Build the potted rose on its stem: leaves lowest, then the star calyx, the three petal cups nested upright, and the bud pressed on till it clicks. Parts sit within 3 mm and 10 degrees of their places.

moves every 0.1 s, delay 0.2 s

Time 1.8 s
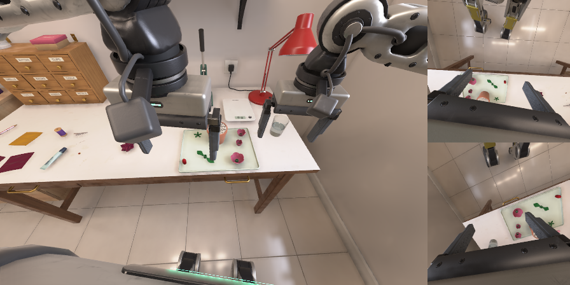C549 R543566311500600500401500512110e607521279 L484553289500600500401500512110e414509305

hold
B501500504
B504500515
B509500531
R499500501 B513501545
B516501556
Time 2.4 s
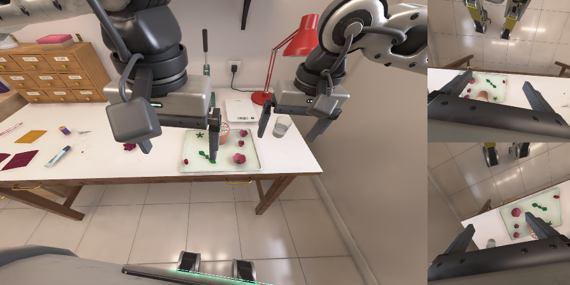C549 R544566313500600500401500511110e609520280 L485553290500600500401500511110e416508306

L499500500 B518501564
R499500500 B520501569
L499500500 B520501570
B520501568
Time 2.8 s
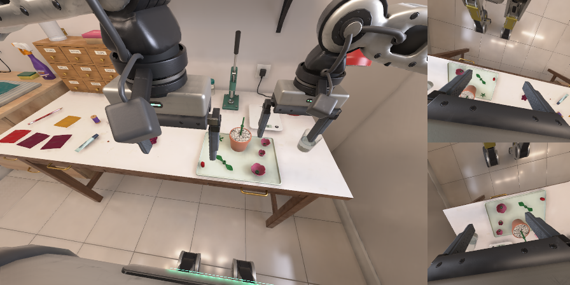C549 R544562311500600500400500509110e611517277 L486549287500600500400500509110e418505302

B518501563
B515501555
B512501543
B508500529
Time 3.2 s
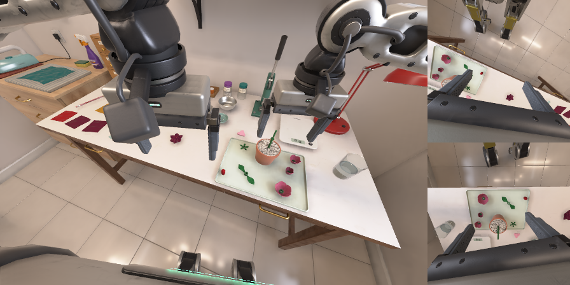C549 R541564313500600500401500510110e606519279 L482551290500600500401500510110e414507305

R501500500 L501500500 B504500514
R502500499
L501500499
hold
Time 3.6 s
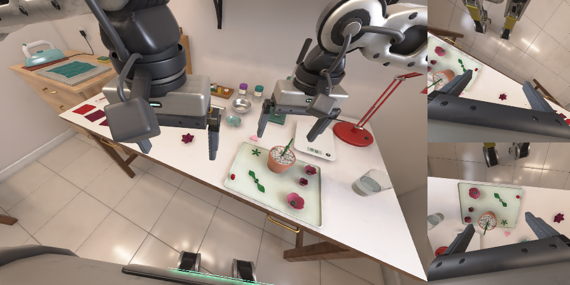C549 R543565311500600500401500512110e607520279 L484552289500600500401500512110e415508304

hold
R499514501500498500460
R499530501500497500460
R499542502500495500460
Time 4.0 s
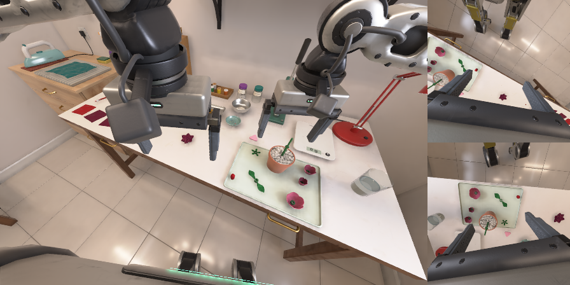C549 R544566312500600500401500512110e608520279 L484552289500600500401500512110e415508305

R498550502500494500460
R498553502500494500467
R498554502501494500500
R498554503501493500500
